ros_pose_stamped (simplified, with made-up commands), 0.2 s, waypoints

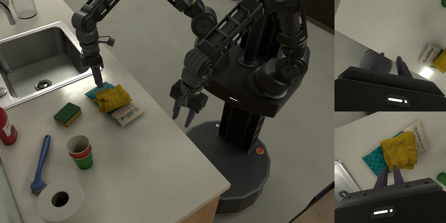R 521 -377 98, 6 11 -99, 38 92 12, 19. L 480 17 136, 6 -14 -99, 8 -99 15, 41. Camera 1019 411 917, -51 -43 -74, -65 76 0
right_pose: {position: {x: 0.5207, y: -0.3775, z: 0.0981}, orientation: {x: 0.194, y: 0.979, z: 0.059, w: 0.018}}
right_gripper: {position: 0.0190}
left_pose: {position: {x: 0.4802, y: 0.0171, z: 0.1355}, orientation: {x: 0.996, y: 0.040, z: 0.026, w: 0.072}}
left_gripper: {position: 0.0405}

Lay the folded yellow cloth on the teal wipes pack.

right_pose: {position: {x: 0.5104, y: -0.3843, z: 0.0972}, orientation: {x: 0.222, y: 0.970, z: 0.098, w: 0.028}}
left_pose: {position: {x: 0.4747, y: -0.0849, z: 0.1278}, orientation: {x: 0.988, y: 0.119, z: 0.025, w: 0.094}}
